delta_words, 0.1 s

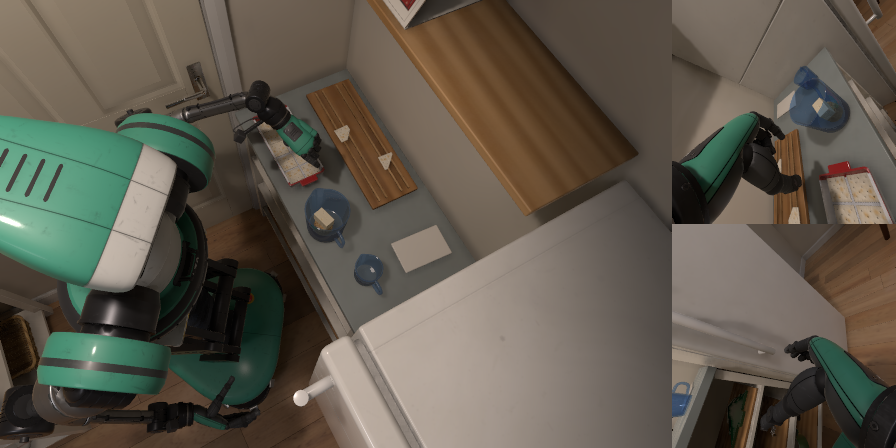R -163 1323 5, 74 11 66, 59 36 -72, 96, tips 15 -12 123, 21 106 124, 4 106 125, -13 107 122, -28 104 102. L -4 1059 617, 30 94 15, -70 11 71, 41, tips 15 -8 125, 15 -85 125, 6 -44 74, -10 -40 66, -21 -39 59. Base. Camera 2089, 7 93 37, 100 -7 0

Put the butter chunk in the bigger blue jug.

done
